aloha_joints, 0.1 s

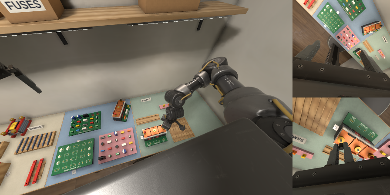R joints 77 38 -120 131 -62 -37 136, 325 -240 136, 8 6 -99, -65 76 0, 14. L joints 152 36 -129 120 -70 42 -166, 420 290 558, 0 0 -100, 50 -87 0, 110. Torso joints 926. Base. Head -20 52. Camera 121 -26 795, 58 -21 -79, -34 -94 0
[2.651, 0.635, -2.248, 2.095, -1.215, 0.737, -2.892, 1.00, 1.339, 0.666, -2.097, 2.294, -1.074, -0.645, 2.372, 0.13, 0.926, 0.000, 0.000, 0.000, -0.350, 0.908]

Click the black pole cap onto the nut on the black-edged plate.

[2.649, 0.636, -2.248, 2.097, -1.213, 0.734, -2.889, 1.00, 1.317, 0.665, -2.114, 2.261, -1.032, -0.662, 2.327, 0.00, 0.927, 0.000, 0.000, 0.000, -0.350, 0.908]
